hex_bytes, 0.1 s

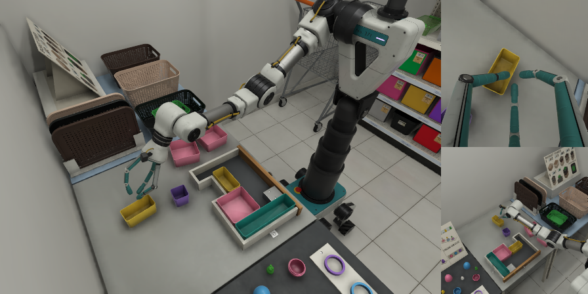R -283 742 528, -46 80 -38, -64 0 77, 22, tips 0 -17 199, 15 9 199, -14 8 199. Base. Camera 829, 0 70 71, 100 0 0

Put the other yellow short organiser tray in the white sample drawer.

7BC803853800800800FB1800800800800800800800800800800800800
